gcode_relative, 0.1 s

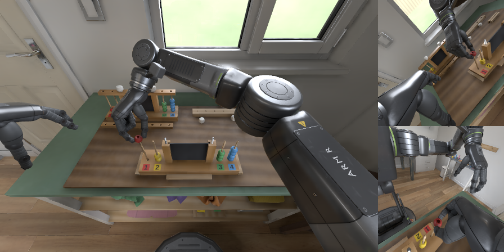R 413 156 174, -32 -17 -93, -50 86 2, 9, tips 15 29 124, 15 62 125, 7 45 64, -10 43 57, -22 41 52. L 356 334 222, 0 0 -100, -97 26 0, 96, tips 15 12 123, 21 -106 124, 4 -106 125, -13 -107 122, -28 -104 102. Base. Head 0 37. Camera 160 3 486, 69 0 -72, 0 -100 0

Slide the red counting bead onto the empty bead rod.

T1 G91 G1 X-0.1 Y-0.2 Z-4.5 A0.0 B0.0 C0.0 S0.0
